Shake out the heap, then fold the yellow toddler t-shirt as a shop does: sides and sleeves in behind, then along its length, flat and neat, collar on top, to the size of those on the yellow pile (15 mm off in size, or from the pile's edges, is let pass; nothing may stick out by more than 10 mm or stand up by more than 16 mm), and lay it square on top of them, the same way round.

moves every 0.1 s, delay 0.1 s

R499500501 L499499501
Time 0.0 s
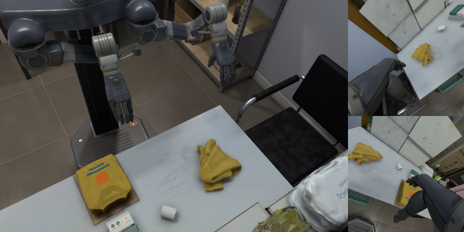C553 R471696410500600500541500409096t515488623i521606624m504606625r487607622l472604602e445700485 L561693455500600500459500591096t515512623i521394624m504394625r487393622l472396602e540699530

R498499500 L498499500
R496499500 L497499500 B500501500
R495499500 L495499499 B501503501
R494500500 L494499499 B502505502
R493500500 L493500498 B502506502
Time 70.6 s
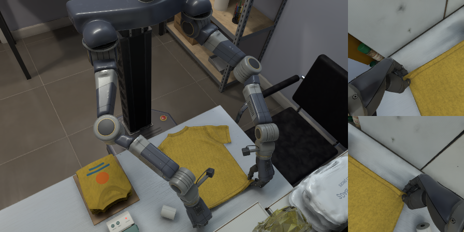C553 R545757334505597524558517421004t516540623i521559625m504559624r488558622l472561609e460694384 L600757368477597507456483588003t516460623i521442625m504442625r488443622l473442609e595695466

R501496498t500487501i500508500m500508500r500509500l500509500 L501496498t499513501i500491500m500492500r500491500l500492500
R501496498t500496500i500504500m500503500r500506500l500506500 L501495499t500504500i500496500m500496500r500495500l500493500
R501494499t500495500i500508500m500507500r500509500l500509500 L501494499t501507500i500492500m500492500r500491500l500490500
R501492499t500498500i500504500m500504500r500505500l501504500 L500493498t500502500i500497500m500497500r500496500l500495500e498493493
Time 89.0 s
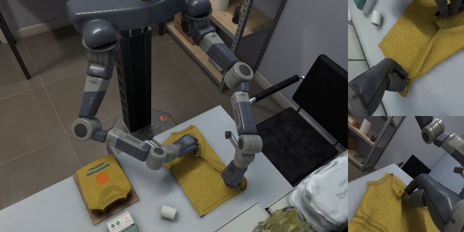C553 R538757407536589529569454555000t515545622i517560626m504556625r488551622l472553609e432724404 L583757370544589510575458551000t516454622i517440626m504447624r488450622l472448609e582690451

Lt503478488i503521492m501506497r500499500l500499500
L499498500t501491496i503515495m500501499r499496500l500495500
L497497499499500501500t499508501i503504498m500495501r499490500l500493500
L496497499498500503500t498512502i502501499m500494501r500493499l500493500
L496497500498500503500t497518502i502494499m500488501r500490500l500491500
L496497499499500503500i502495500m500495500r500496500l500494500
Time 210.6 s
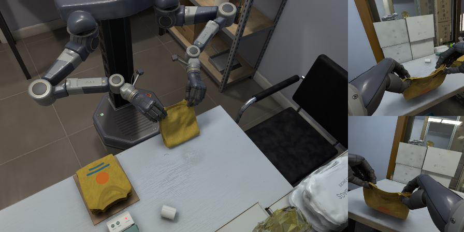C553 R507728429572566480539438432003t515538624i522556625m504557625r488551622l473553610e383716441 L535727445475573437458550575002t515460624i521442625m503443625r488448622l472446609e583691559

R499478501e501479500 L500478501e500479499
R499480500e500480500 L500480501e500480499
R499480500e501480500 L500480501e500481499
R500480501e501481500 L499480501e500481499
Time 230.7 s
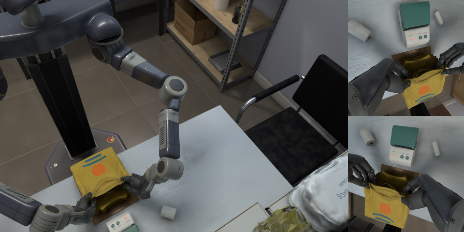C553 R445737340508546589527584454003t515538624i522555625m504557625r488551622l473553610e358684333 L473737356414534539479409535002t515461624i522443625m504443625r488448622l472446609e515687424

R501501499503500501500 L502500499502500501500
R502501498503500501500 L502501498503500502500
R502501498503500501500 L501501498503500502500
R502501498503500502500 L501501498503500502500
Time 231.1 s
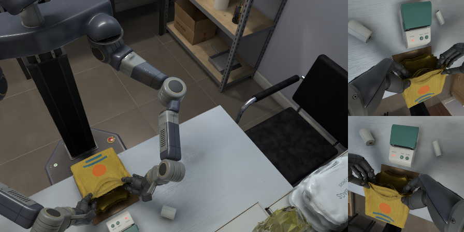C553 R445738339507543590526586457003t515538624i522555625m504557625r488551622l473553610e360685333 L473738355414532540480407532002t515461624i522443625m504443625r488448622l472446609e513687422

R501501497503501502500 L502501498503501502500
R501501498503501502500 L502501498503501502500
R501501498503500502500 L501501498503500501500
R501501499503500502500 L501501498503500501500
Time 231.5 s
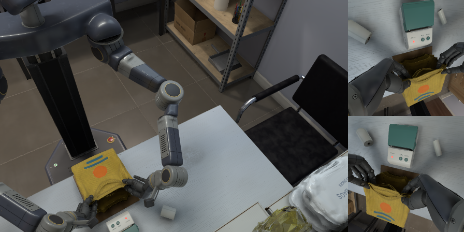C553 R446738338507538592524589461003t515538624i522555625m504557625r488551622l473553610e364686333 L474738354413527542484405528002t515461624i522443625m504443625r488448622l472446609e511687418

R501501500
L500500500501500501500
Rt501509497i499495498m500497499
Rt501506498i499497499m500498500
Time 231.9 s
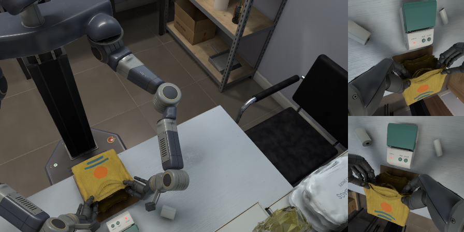C553 R447739337506536593522590463003t514538624i522555625m504556625r488551622l473553610e366686333 L475739353413524543485404525002t515461624i522443625m504443625r488448622l472446609e509687416

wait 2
Ri500496499
R499499501501500500500
L499500502
Rl500499500
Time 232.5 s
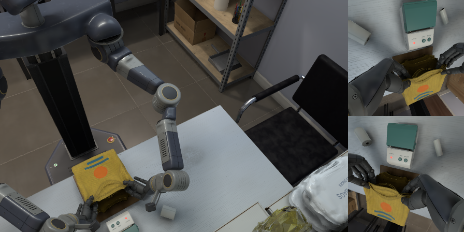C553 R447739337506536593522591464003t514537624i521555625m504556625r488551622l473553610e366686333 L475739353413524543485404524002t515461624i522443625m504443625r488448622l472446609e508687415

Rt501507498
Lt501489496i499506498
Rt501508498 Lt501494498i499504499m500501500
Ri500496499 Lt501495499
hold
Rt501509497i499495498m500497499r500499500 Lr500501500
Lt501493498
hold
R500499501499500500500t501507498i500497499m500498499r500502500l500502500 L500498501t501496498i500503499r500498500l500499500
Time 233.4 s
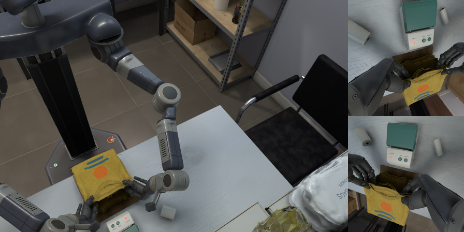C553 R447739337506535593522591464003t514537624i521555625m504556626r488550622l473552610e366686333 L475739353413524543485404524003t515462624i521443625m504444625r488449622l472446609e509687416

R500498501t501501500i500502500m500502500r500507500l499507500 L499497501499500499500t500501500i500499500m500498500r500494500l500494500
R499498501499500500500t501496500i500505500m500504500r500511500l500510500 L499497502t500505500i500497500m500496500r500493499l500493500
R499497501r500508500l500505499 L500497502t500505500i500496500r500492500l500493500e501494498
R499497501499500500500t500494500i500506500m500505500r500507500l500506500 L499497501t500506500i500495500m500496500r500493500l501494500e499496496
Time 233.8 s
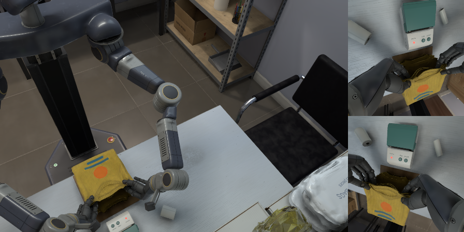C553 R447738337506536593522590463007t515536624i521558625m504558625r488556622l472558610e366686333 L475738353413525543484404525007t515464624i521442625m504441625r488444621l472441609e509687416

Rt500496500i500503500l500505500 L499498501m500497500l501495500e499498498
R499498501t500496500i500504500m500504500r500504500l500506500 L499498502t500503500i500497500m500497500r500496500l500496500e499500498
R499497502t500497500i500503500m500504500r500503500l500505500 L500497502t500503500i500497500m500495500r500496500l500496500
Rt500497500i500503500m499505500r500503500 Lt500503500
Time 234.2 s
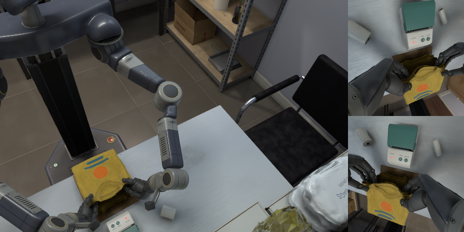C553 R447738337506537593522590462017t515530624i521563625m504562625r488563622l472565609e366685333 L475737353413525543484404525017t515469624i521437625m504437625r488436621l473435609e510686416

R500498501t500497500i500503500m500504500r500504500l500503500 L499498501t500504500i500497500m500496500r500497500l500496500
R500497501t500497500m500504500l500503500 L499497501499500500500m500496501
R499497501t500496500i500503500m500505500r500503500l500504500 L499497501t500504500i500496500m500495501r500497500l500496500
R499498501499500499500i500503500r500502500
